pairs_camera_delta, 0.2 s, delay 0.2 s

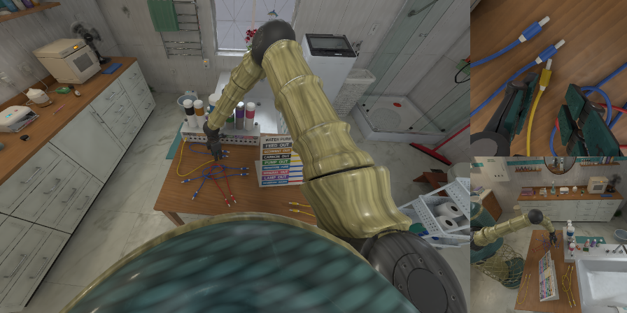R -114 -8 1024, 4 60 80, 43 71 -55, 39. Base. Head -18 52. Camera 1661, 0 -62 -79

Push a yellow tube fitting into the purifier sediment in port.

position x=-9 y=+12 z=+26 rotation rx=+0.0 ry=-1.1 rz=-1.3 grip=-13 | base forward=+0 left=+0 turn_left=+0.0
